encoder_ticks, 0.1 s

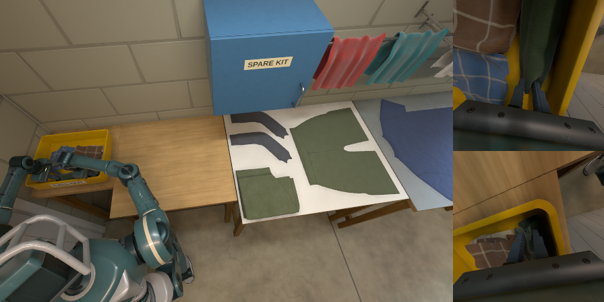R joints 83 -3 -81 49 -108 90 -12, 580 24 44, 11 -4 -99, -89 45 -12, 18. L joints 84 20 -80 45 81 -85 -92, 649 198 46, 11 -5 -99, -89 44 -12, 18. Torso joints 323. Base. Camera -136 -386 1080, 42 -25 -87, -47 -88 2
2989,2010,1127,2610,815,3076,1916,18,3001,2276,1135,2564,2967,1087,1004,18,323,0,0,2048

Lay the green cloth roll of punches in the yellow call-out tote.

2994,2011,1130,2612,817,3082,1916,18,3012,2278,1120,2567,2982,1087,1006,18,323,0,0,2048
